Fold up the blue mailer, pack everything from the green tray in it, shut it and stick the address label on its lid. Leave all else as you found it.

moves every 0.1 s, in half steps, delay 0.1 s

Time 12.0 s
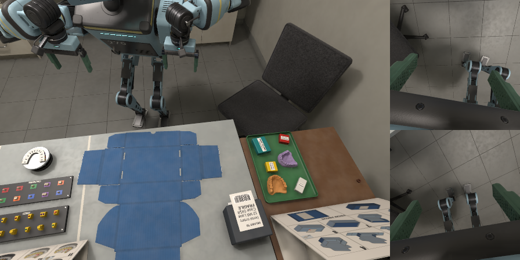C557 R391644410500600500400500509110e329623440 L490653425500600500400500510110e544606480

hold
R500494500 L500494500e498490504
R500480503e503482503 L501480502e494468511
R500462503e502466506 L500464503e490448516
R501452502e505456509 L498452501e487440516
R500450500e507454508 L500448500e488442513
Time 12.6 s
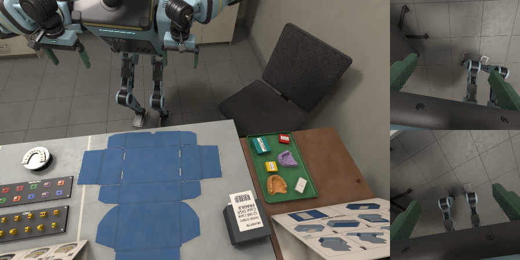C557 R391638410500600500400500509110e329619441 L490647425500600500400500510110e543600482

R500456500e505458506 L500454500e491448511
R499460498e502460506 L500460500e494452508
R499462498e502462506 L499464498e492452507
R500470497e501466504 L500470497e494456505
R500486497e498478501 L502484499e497468503
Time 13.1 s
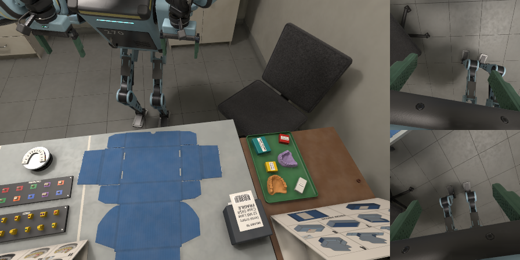C557 R391626410500600500400500509110e331607443 L490635425500600500400500510110e540585484

hold
L499502498
hold
L500498500
hold
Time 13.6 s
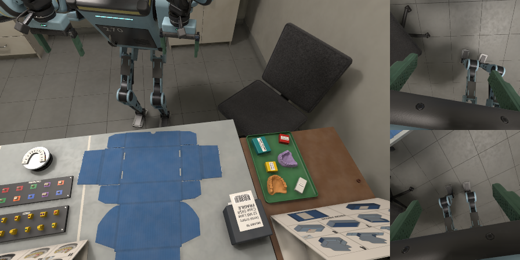C557 R391625410500600500400500509110e330604443 L490634425500600500400500510110e540581484

B502502501
B508506503
B516512505
B524517507
B530522509
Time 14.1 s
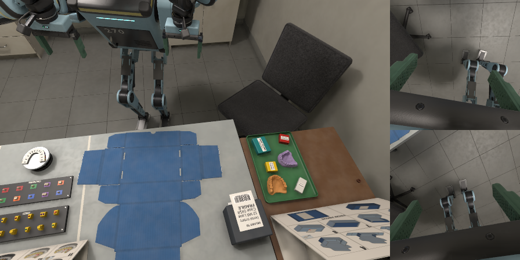C557 R395625405500600500400500508110e333604439 L494633421500600499400500509110e542581482

B536527511
B541531513
B544533514
B547535515
B548536516
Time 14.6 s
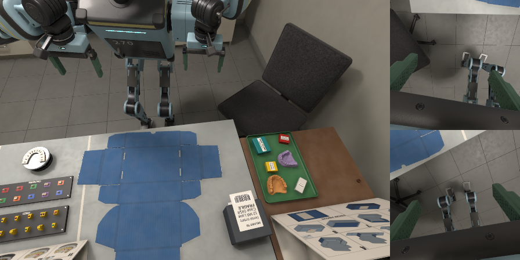C557 R416625381500600500400500503110e351604414 L513634401500600500400500504110e557581466

B548537516
B547536515
R501500502 B546534514
B543532514
B538529512
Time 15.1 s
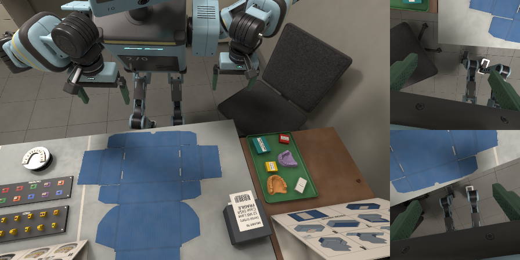C557 R442625354500600500400500497110e375604383 L538634380500600500400500498110e579581446

B533525511
B527520509
B520515506
B512509504
B505504502
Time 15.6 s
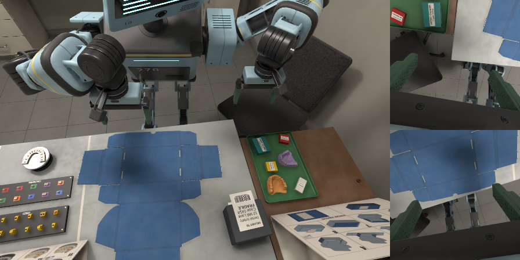C557 R458625338500600500400500494110e392604363 L553634367500600500400500495110e593581435

hold
hold
hold
hold
hold
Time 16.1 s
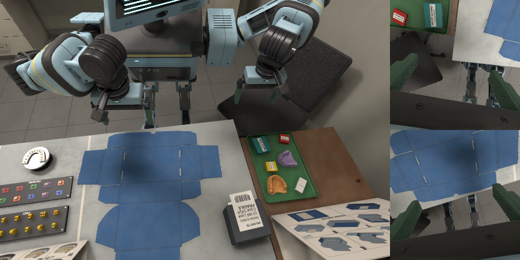C557 R458625338500600500400500494110e393604362 L554634368500600500400500495110e594581434

L503500500
L508500501498498501500
L518502500497494500500
L528502502496492498500
L537504503494490500500e514514525
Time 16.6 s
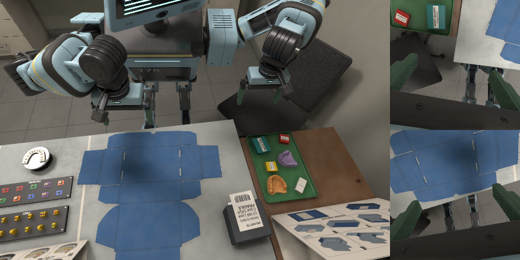C557 R458625338500600500400500494110e393604362 L557634367500600498400500492110e595582435

L545508503493488501500e519520531
L551510504491486502500e523528533
L555514506491484502500e526536533
L558520506491484502500e527544532
L558526506491484502500e527550532
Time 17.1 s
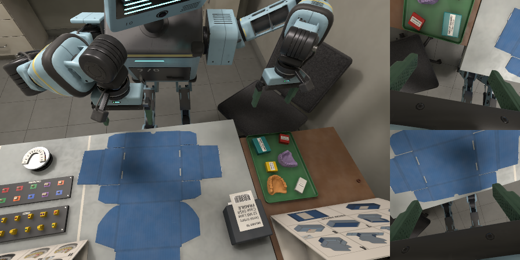C557 R458625338500600500400500494110e393604362 L570637369499600491402497479110e601589443

L556534504493484504500e528556529
L551540504493486504500e527562522
L544546499493488504500
L534552494493488504500
L524556488493490504500e521576500
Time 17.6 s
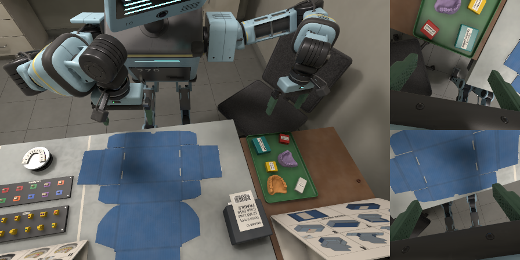C557 R458625338500600500400500494110e393604362 L584647369496599483406491467110e609606450

L511558482493496504500e518578490
L499558474495498504500e514578477
L488554468494500502500e511574467
L477552461493504501500e504566459
L466544455492508499500e502562453
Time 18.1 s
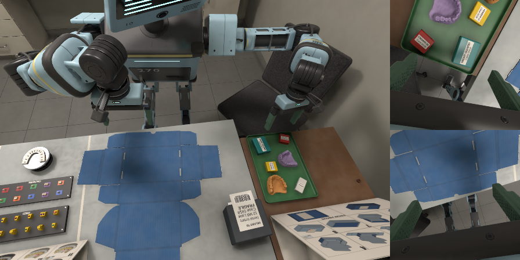C557 R458625338500600500400500494110e393604362 L584663363493597477408485465110e613627447

L458540452493510498500e497556444
L451530450492512494500e493544440
L446522449491512492500e490534440
L443514452491512492500e487528440
L444508453489514491500e485516439
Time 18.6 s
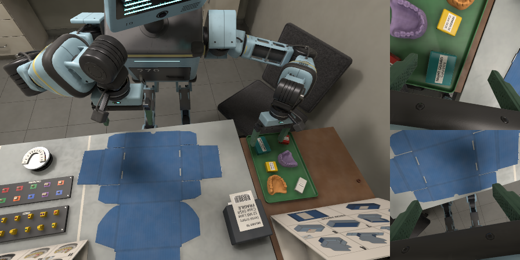C557 R458625338500600500400500494110e393604362 L572672349495595471404487475110e612640431

L447504456489514491500e484508445
L448500461491512489500e484506448
L452496465491512489500e483498449
L457494471492510491500e485496458
L463492476491508492500e486496465
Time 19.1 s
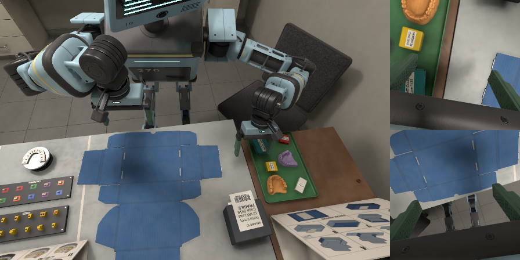C557 R458625338500600500400500494110e393604362 L558672338500593463401495488110e607643415

L470494481493508492500e488496471
L478496487495506494500e490496479
L485496489496504495500e494496487
L492496494
hold
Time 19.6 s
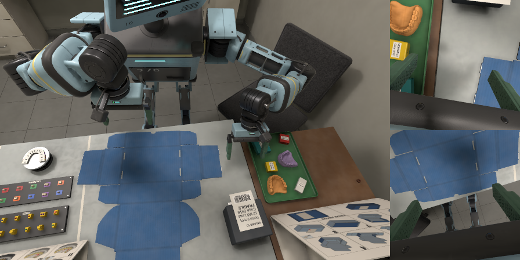C557 R458625338500600500400500494110e393604362 L551671334503591458400500493110e604642408

hold
hold
hold
hold
L498502501
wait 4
R504500502500500497500
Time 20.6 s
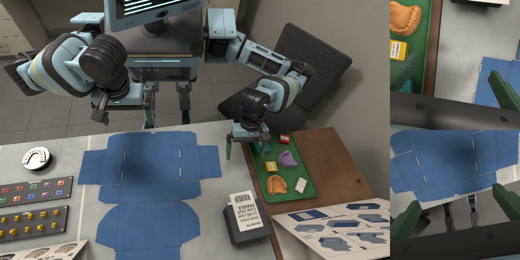C557 R458625338500600500400500494110e393604362 L551671334503591458400500493110e603642408

R508502503503502495500
R514504507505504490500
R521504509505504488500e494504500
R525504510507506483500e490504501
R530502514511508480500e493508498
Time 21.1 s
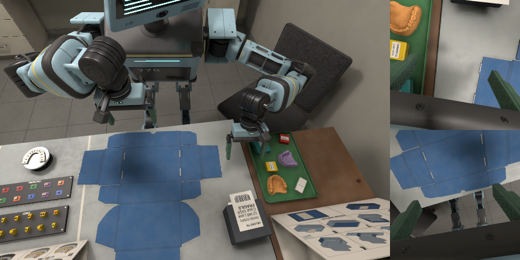C557 R462626340508600503400508497110e393605362 L551671334503591458400500493110e603642408

R536502517514510477500e495512497
R541498520516512473500e490510498
R545494525519514470500e487514498
R546488526524516469500e489518496
R549482529528518465500e486520496
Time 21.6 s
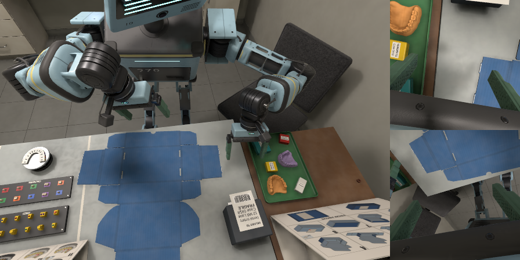C557 R473625345533593516406531511110e390608361 L551671334503591458400500493110e603642408

R550472531532520464500e483516499
R549464529537520463500e483518499
R548456528542522463500e485522497
R545446525548526464500e485524497
R541436520552526463500e485524497
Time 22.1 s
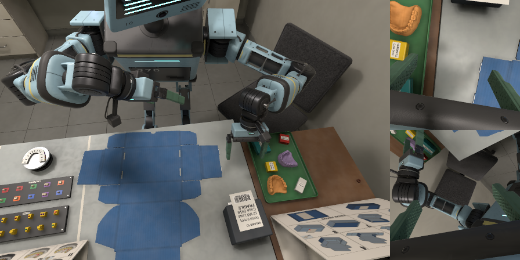C557 R486615353566567534425551543110e387613360 L551671334503591458400500493110e603642408

R535426512558526463500e479528500
R528418505564526464500e477530501
R519414494569526464500e482528500
R510412481575526464500e477530501
R498412467579524466500e480528501
